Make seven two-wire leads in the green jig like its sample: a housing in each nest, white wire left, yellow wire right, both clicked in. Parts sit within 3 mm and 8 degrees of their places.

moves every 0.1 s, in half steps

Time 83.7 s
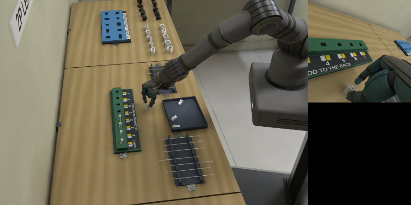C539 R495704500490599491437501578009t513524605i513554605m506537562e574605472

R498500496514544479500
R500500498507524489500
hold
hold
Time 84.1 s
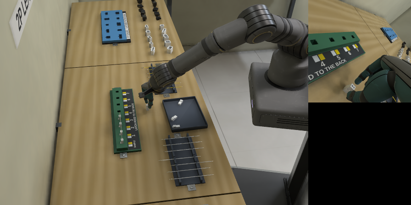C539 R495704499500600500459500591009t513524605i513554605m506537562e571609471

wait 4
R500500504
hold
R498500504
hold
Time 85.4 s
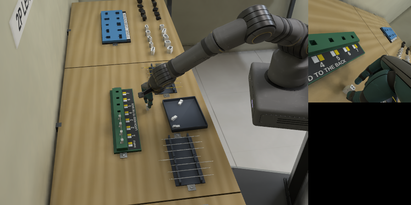C539 R495704500500600500459500591009t513524605i513554605m506537562e571610471

R498506502500508500500t500504499i500497499
R498506502500508500500t501505499i501496499m500500498
R498504502500508500500t500501500i500499500m499500500
R500502502t500503499i500498500m500500499
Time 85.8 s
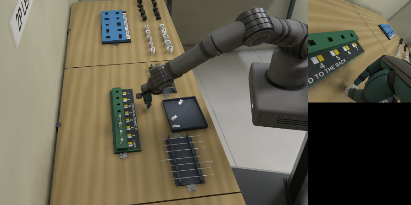C539 R494705500500600500464500593003t513528604i513552605m505536561e570611471

Rm500500498
Rt500501500i500500501m500500501
Rt499502501i500498501
Ri500496501
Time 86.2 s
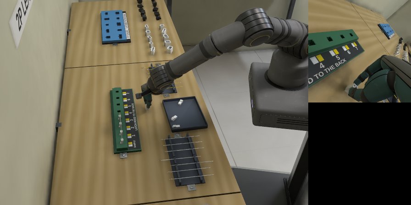C539 R494705500500600500464500593001t513530604i513551606m505536562e570612471

Rt500503501i501494500
Rt500505500i501493499
Rt501504498i501495498
Rt501505498i501495498m500500498
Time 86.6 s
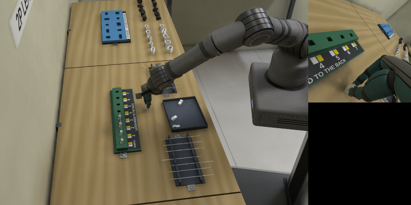C539 R494705500500600500464500593000t512531605i514547606m505536562e570612471

Rm500500497
hold
Rm500500497
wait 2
R500486502t501506498i501494498m500500499
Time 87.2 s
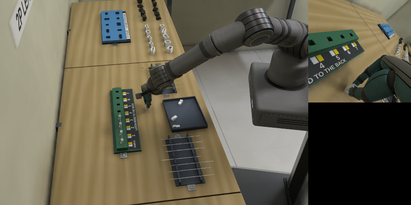C539 R494705500500600500464500593000t513531605i514547606m505537558e570612471

R500472502500498500500t501507498m500500498
R496452502500494500500
R492444499500486500500
R481452492500470500500
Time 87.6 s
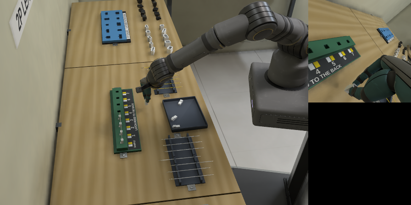C539 R494698500500600500461500592000t513532605i514547606m505537556e572608472

R469470487500450500500
R455490484502432502500
R449500484502422502500m500501499
R445504482500416502500
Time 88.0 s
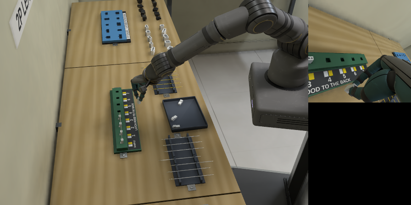C539 R486695497500600501428499569000t513532605i514547606m505537556e572604475

R445506482500414502500
R443506481498412502500
R443506481498414502500
R445506484498418502500
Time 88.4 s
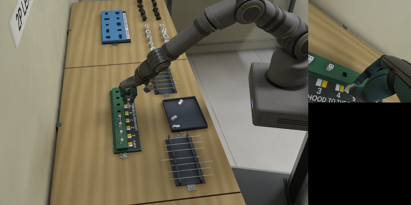C539 R478697494499600500405499531000t513532605i514547606m505538555e566602488

R451506486498426504500
R461506491498444504500
R472506496498464504500
R486504499498482502500
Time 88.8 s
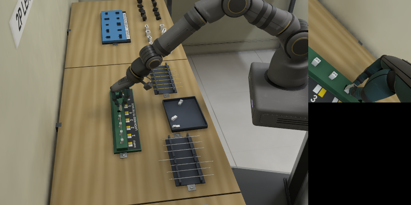C539 R470698491498600500400498495000t513532605i514547606m505538555e561606506

hold
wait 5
R502500500
hold
hold
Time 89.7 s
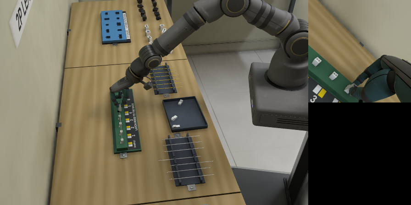C539 R470698491498600499400497492000t513532605i514547606m505538555e560607508

hold
R500502502502502502500
R498502502502504502500
R498504502502504502500
